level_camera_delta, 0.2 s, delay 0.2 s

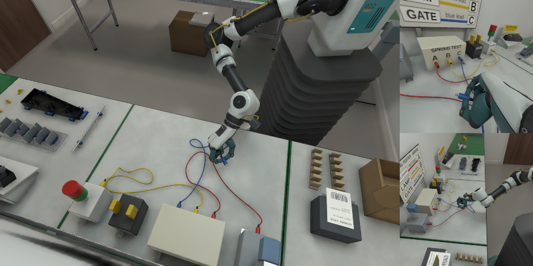R 83 710 349, 15 89 -43, -93 -1 -37, 2, tips 18 34 106, 19 57 108, 6 45 63, -10 43 56, -22 42 51. Base. Camera 1587, 0 83 56, 100 0 0

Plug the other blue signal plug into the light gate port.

R372499499498552506498t501508497i501492496m500500501r499501499l500500500 B500500500
